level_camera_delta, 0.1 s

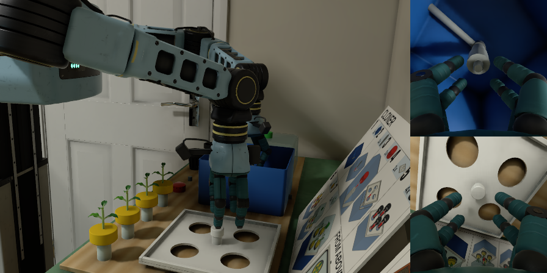R 46 279 613, 0 100 0, -8 0 100, 43, tips 19 -30 131, 19 29 131, -19 29 131, -19 -29 131. L 109 277 892, 0 100 0, -92 0 -39, 39, tips 18 28 131, 19 -27 131, -19 -25 131, -19 25 131. Base. Camera 1219, 1 22 97, 100 -3 0

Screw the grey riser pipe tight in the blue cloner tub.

R500500500500500500501t500500500i500500500m500500500r500500500 L492501493500429500499i500500500m500499500r500501500 B500500500
